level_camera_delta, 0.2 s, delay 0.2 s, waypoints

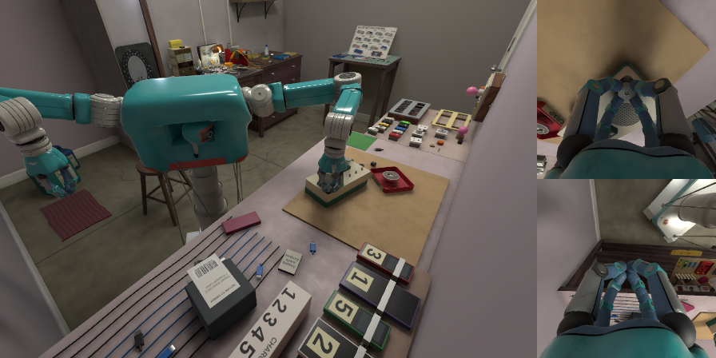R -561 421 521, 1 100 0, 99 -1 16, 5, tips 0 -9 124, 9 0 124, 0 9 123, -9 0 123. L 184 516 633, -1 100 -1, -80 -1 -60, 17, tips 0 16 121, 16 0 122, 0 -15 122, -15 0 121. Base. Camera 598, -1 60 80, 100 2 0

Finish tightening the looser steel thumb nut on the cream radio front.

R501500499500500500499t500500500i500500500m500500500r500500501 L500504500500526500485t500477485i467500474m500532475r532500475 B500500500
